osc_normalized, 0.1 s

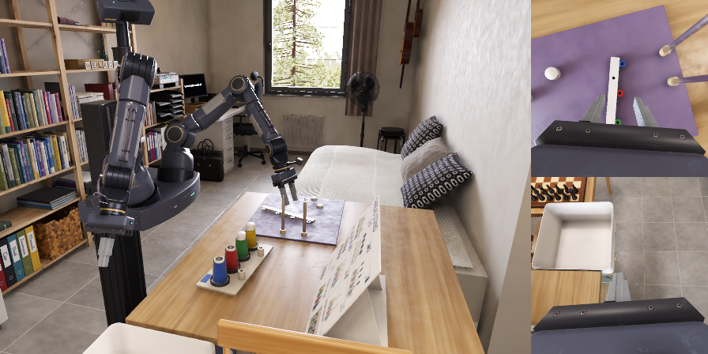R 227 -543 955, 6 -53 -85, -99 -10 0, 0. L 574 139 906, 32 -12 -94, -35 -94 0, 52. Base. Camera 865 -1249 1465, -26 91 -31, 96 28 0

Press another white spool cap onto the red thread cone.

[0.000, 0.000, 0.000, 0.000, 0.000, 0.000, 1.00, 0.082, 0.122, -0.023, 0.000, 0.000, 0.000, 0.04, 0.000, 0.000, 0.000]
